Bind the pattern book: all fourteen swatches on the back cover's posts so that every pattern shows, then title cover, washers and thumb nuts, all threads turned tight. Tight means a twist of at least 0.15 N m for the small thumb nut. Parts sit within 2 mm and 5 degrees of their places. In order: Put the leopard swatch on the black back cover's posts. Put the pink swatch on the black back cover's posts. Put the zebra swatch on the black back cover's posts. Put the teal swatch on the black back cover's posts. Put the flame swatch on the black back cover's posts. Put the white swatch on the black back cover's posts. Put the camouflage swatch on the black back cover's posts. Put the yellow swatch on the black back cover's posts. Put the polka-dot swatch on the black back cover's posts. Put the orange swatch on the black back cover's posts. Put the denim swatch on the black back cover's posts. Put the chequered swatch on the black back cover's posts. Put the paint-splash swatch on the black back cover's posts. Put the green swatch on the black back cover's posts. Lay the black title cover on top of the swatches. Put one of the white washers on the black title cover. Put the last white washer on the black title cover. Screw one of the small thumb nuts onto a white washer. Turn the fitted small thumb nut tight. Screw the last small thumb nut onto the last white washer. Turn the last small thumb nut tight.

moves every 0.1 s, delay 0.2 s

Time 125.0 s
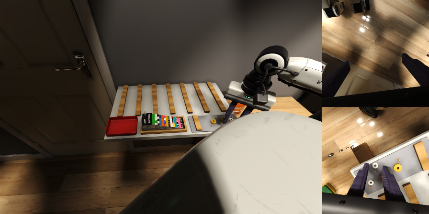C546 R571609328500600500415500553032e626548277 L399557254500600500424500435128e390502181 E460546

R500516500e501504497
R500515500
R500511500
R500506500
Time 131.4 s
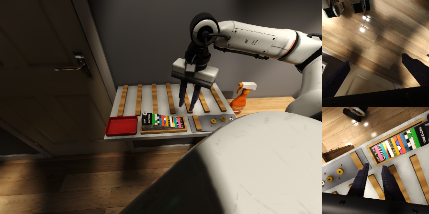C546 R532594338499600501415499552032e605539320 L399557254500600500424500435128e390502181 E460546

R557503501e530516454
R556508501
R554515502
R551524502
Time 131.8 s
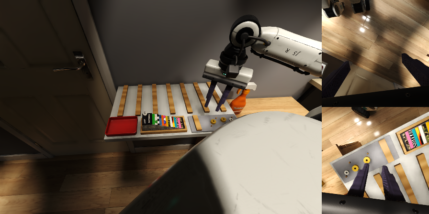C546 R560597338499600500415499552032e619546298 L399557254500600500424500435128e390502181 E460546

R544528502
R532524501e507506473
R521517501
R510508501
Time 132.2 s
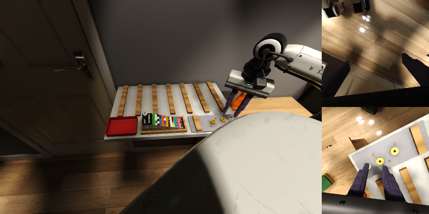C546 R577608339499600500415500552032e625548282 L399557254500600500424500435128e390502181 E460546

R503502500
hold
hold
R500508500500500500494
R500516500
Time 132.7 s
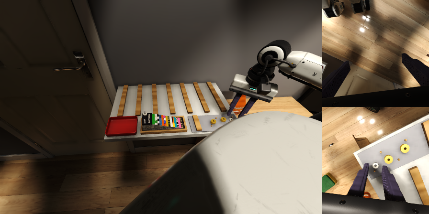C546 R579609339500600500415500552032e625549280 L399557254500600500424500435128e390502181 E460546

R500516500
R500512500
R500506500
hold
